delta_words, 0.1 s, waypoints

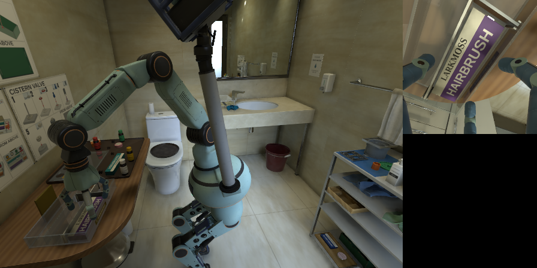R -369 456 470, -2 100 1, 100 2 8, 91, tips 0 -60 147, 44 26 146, -43 26 146. Base. Camera 516, -1 41 91, 100 2 0

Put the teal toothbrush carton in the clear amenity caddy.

R open 3t500504500i503502501m497501500 B500500500
